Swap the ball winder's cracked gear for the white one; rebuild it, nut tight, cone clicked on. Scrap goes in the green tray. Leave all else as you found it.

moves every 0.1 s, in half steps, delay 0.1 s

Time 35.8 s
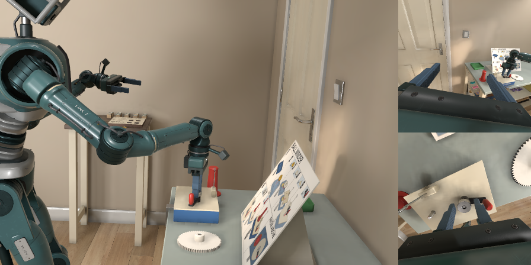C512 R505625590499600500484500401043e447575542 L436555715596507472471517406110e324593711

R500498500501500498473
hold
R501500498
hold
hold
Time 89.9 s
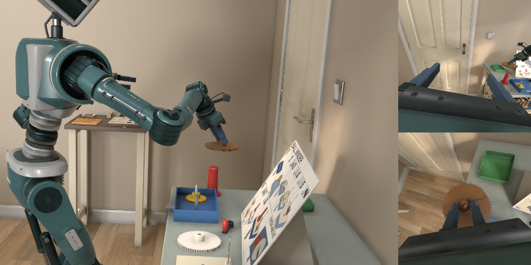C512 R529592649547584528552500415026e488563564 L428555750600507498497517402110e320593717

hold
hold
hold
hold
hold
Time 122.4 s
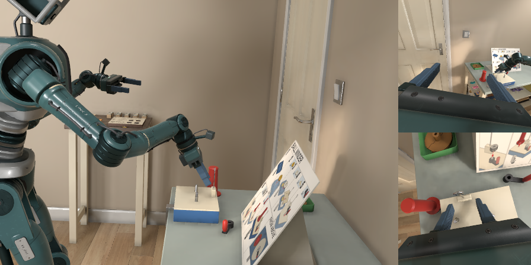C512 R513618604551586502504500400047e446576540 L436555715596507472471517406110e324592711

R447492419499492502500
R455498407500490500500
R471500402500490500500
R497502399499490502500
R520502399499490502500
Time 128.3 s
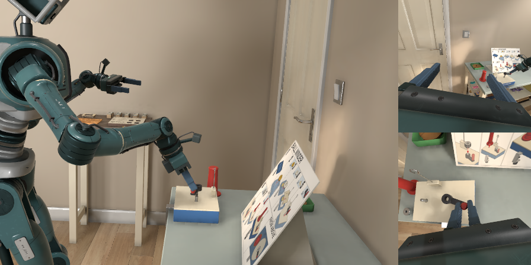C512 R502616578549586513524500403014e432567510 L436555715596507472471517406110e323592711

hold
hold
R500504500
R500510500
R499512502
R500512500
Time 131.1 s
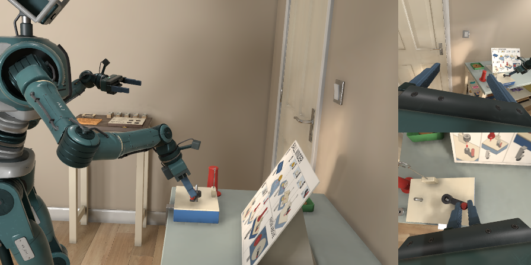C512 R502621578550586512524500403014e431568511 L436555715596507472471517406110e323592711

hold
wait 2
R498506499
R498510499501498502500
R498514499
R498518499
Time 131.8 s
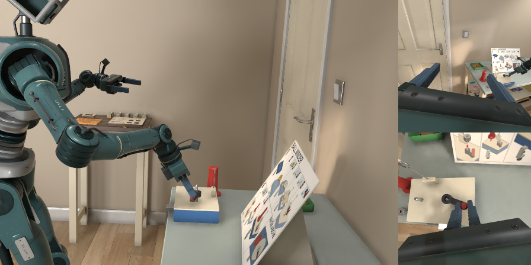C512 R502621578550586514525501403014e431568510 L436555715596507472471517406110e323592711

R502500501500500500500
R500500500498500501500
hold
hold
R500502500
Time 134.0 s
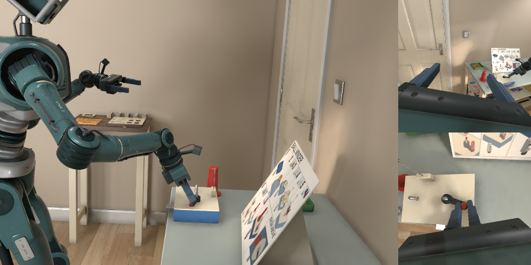C512 R502625578547587513525501403014e431570511 L435555715596507472471517406110e323592711

hold
hold
hold
hold
R498502499499500502518
hold
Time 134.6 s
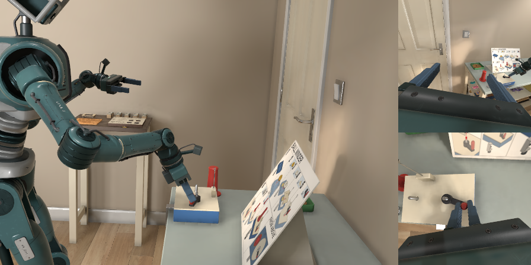C512 R502625578546588512524501403014e432570512 L436555715596507472471517406110e323592711

hold
hold
hold
hold
R499482498
R496466499
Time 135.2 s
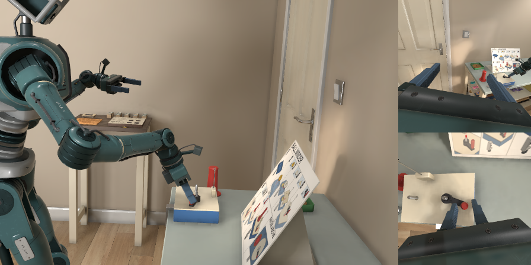C512 R502625578545588512524501403032e432570512 L436555715596507472471517406110e323592711

R494452500498498499500
R492450506498496501510
R493464523496490505500
R491486543493484508500
R491504566490476512500
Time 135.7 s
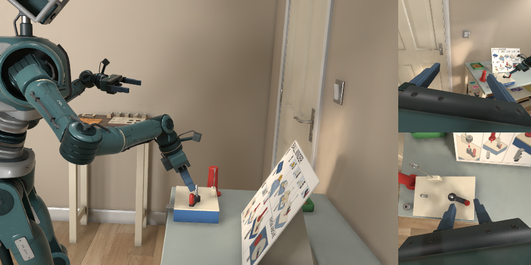C512 R500615579544589512528499404042e434567511 L436555715596507472471517406110e323592711

R491514579490472514500
R489520584487470515500
R487520586487468515500
R489518586487468515500
R489518584487468515500
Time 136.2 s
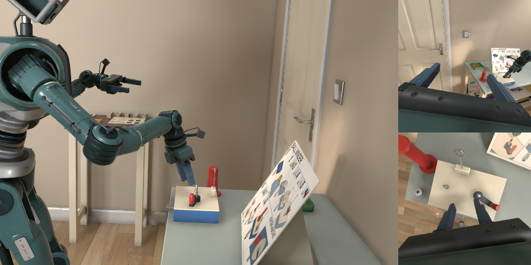C512 R497619602527596512554495416042e446571533 L436555715596507472471517406110e323592711

R489518584489468516500
R489518584489468516500
R489518584487470515500
R490518583488470513500
R490518581488470513500
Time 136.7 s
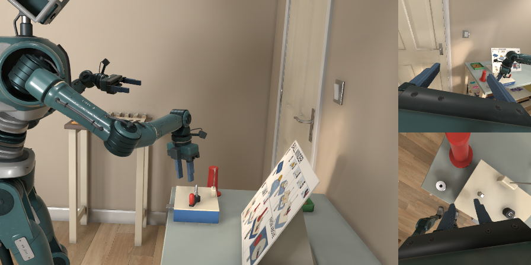C512 R495623622511599507574496433042e452571553 L436555715596507472471517406110e323592711

R490516574490472514500
R492512560493478510500
R496508541494484507500
R499504518
R498500506500498500500
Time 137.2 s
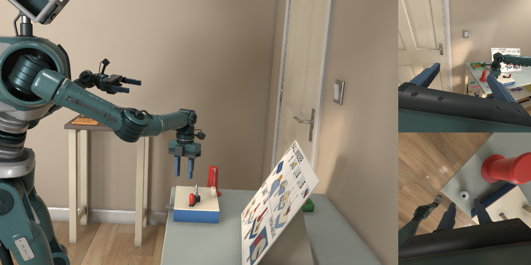C512 R493627639500600499588500452042e453567577 L436555715596507472471517406110e323592711

R500500500
hold
hold
hold
R502514499
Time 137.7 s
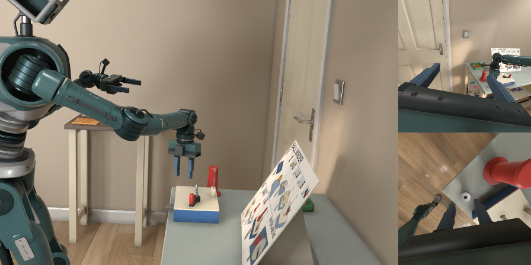C512 R493627640500600499588500453042e452566578 L436555715596507472471517406110e323592711

R502528499
R502528499
R502522501
R500528500
R500538500
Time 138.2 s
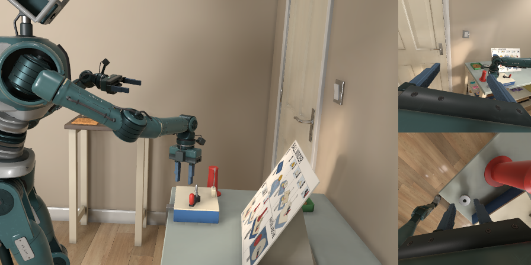C512 R493633640500600499588500453042e451568579 L436555715596507472471517406110e323592711

R500538500
R500534500
R500520500
hold
R500500500
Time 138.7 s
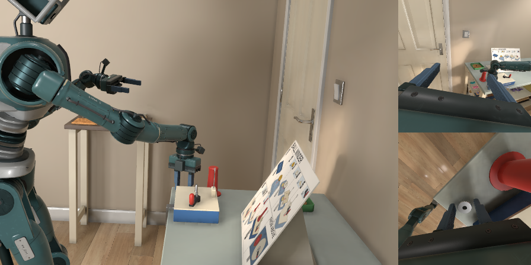C512 R493641640500600499588500453042e449570582 L436555715596507472471517406110e323592711

R500500500500500500473
hold
hold
hold
hold
hold
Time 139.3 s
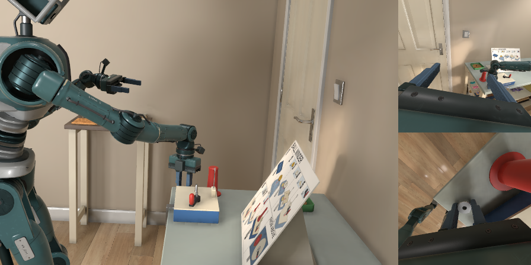C512 R493641640500600499588500453029e449570582 L436555715596507472471517406110e323592711

R500484500
R501468498
R500456492
R501450482500498500500
R505440462500496500500
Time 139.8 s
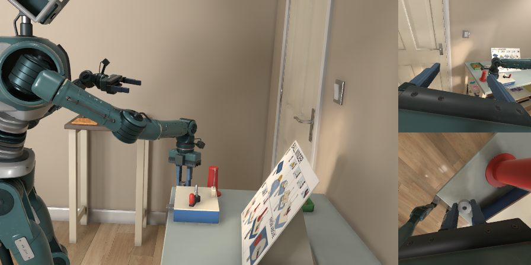C512 R493634639500600499588500453028e451569579 L436555715596507472471517406110e323592711

R509436442500494500500
R511442428499492502500
R511452422499492502500e508492425
R513466416499492502500e500498423
R513482408500492500500
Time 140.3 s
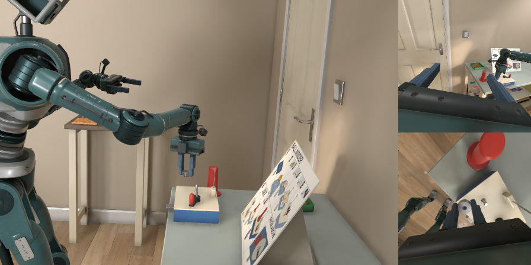C512 R495619622500600500591500458028e455565561 L436555715596507472471517406110e323592711

R514492404500492500500
R514496404500492500500
R514496406499492502500
R511496414499494502500
R510496432500496500500
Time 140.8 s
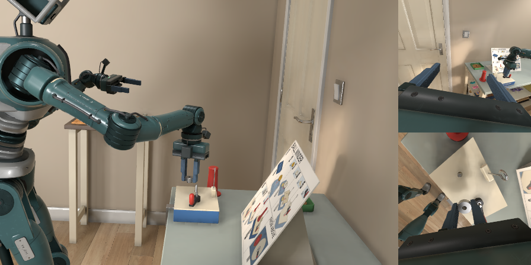C512 R499617595500600500594500466028e452563537 L436555715596507472471517406110e324592711

R507496456500496500500
R504498478
hold
hold
hold
hold
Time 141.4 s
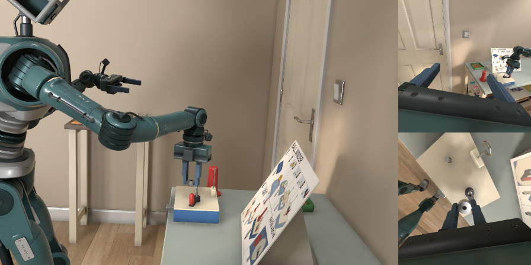C512 R500617589500600500594500467028e451562533 L436555715596507472471517406110e324592711

R510506503
R518512503
R524516505
R521516506
R513510504
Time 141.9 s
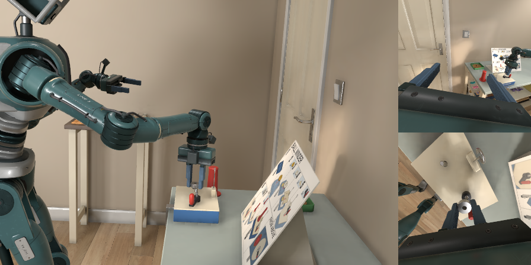C512 R504619589499600500594500467028e452563536 L436555715596507472471517406110e323592711

hold
hold
hold
R500502500
R500506500
R500508500
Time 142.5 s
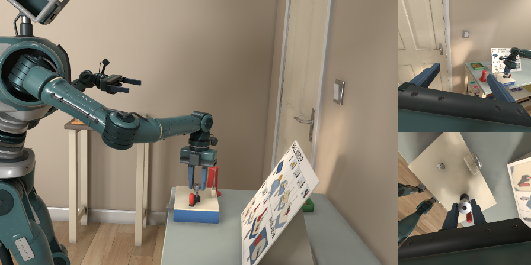C512 R505620590500600500594500467028e452563537 L436555715596507472471517406110e323592711

R500510500
R500510500
R500510500
R500510500
R500510500
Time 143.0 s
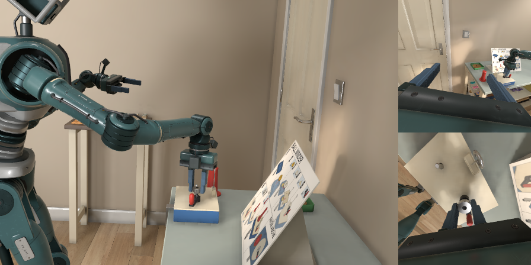C512 R505623590500600500594500467028e452564538 L436555715596507472471517406110e324592711

R500510500
R500510500
R499510502
R499512502
R500500500
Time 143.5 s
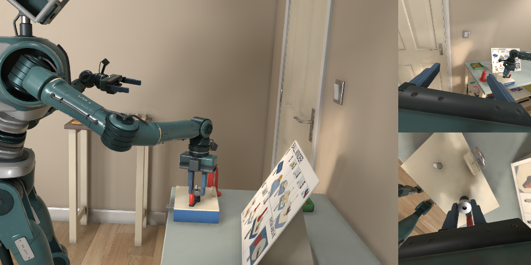C512 R505625590500600499594500467028e452565538 L436555715596507472471517406110e324592711

hold
hold
hold
hold
hold
R499500502500542500500
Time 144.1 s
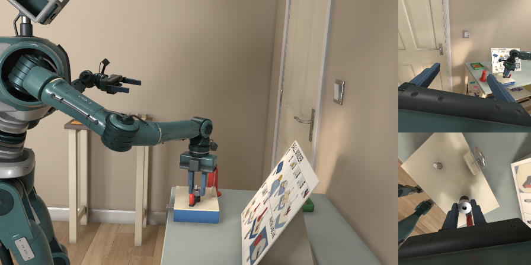C512 R505625590500600499594500467028e452565538 L436555715596507472471517406110e324592711

R499500502500584500500
R499500502500602500500
R501500502500602500500
R502500501500604500500
R502502501500604500500
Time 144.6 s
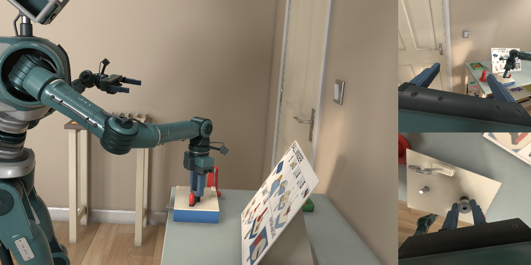C512 R505625590499600499546500411028e451567539 L436555715596507472471517406110e324592711

R502502501500604500500
R502502501500604500500
R502502501500604500500e493520510
R502502501500604500500
R502502501500602500500
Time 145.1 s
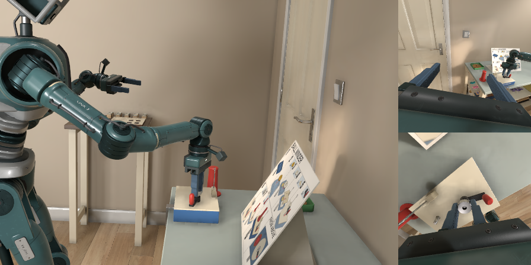C512 R505625590499600500454499411028e449570540 L436555715596507472471517406110e323592711

R502502501500602500500
R502502501500604500500
R502502501500600500500
R502502501500576500500
R502502501500550500500
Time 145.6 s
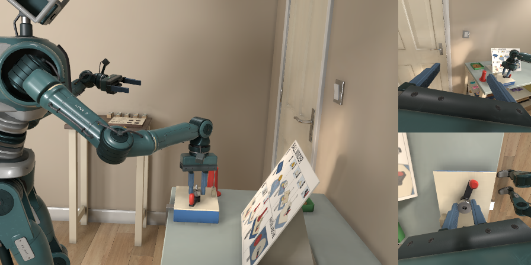C512 R505625590500600500401499486028e447575543 L436555715596507472471517406110e324592711

R502502501500538500500
R502502501500534500500
R502502501500534500500
R502502501500534500500
R502502501500534500500
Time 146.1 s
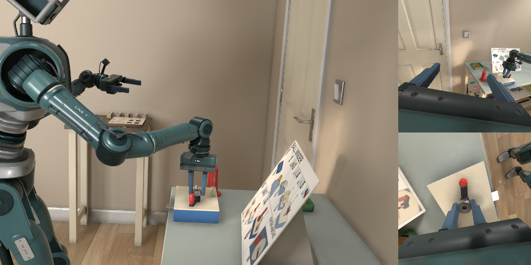C512 R505625590500600499401500516028e447576544 L436555715596507472471517406110e324592711

R502502501500534500500
R502502501500534500500
R502502501500534500500e495510511
R502502501500534500500
R502502501500532500500
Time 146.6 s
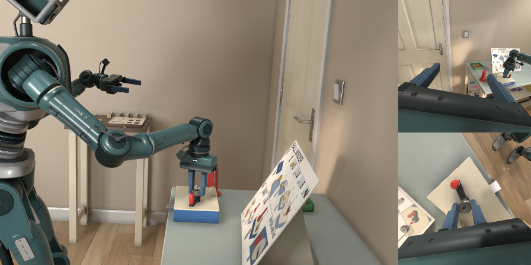C512 R505625590500600499411500546028e446578545 L436555715596507472471517406110e324592711

R502502501500520500500
hold
hold
R500500500500500500500
hold
hold
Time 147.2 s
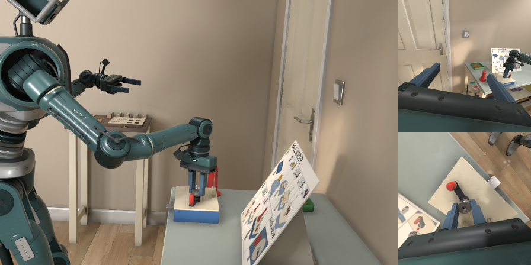C512 R505625590500600499418500557028e445579546 L436555715596507472471517406110e323592711

hold
R500500500500500500510
hold
hold
hold
